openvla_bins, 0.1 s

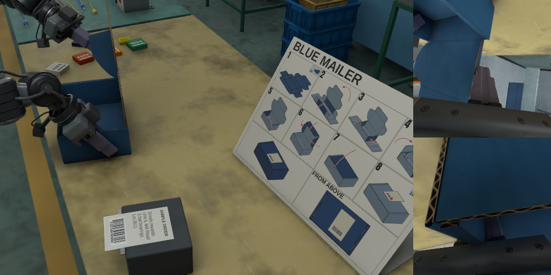R -226 22 981, 54 58 61, -23 -59 77, 14. L -291 -238 1099, 81 58 5, 36 -57 74, 0. Base. Camera 1489, 0 -80 -60

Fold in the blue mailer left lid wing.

128 128 128 128 128 128 24 131 133 119 128 128 128 0 128 128 128
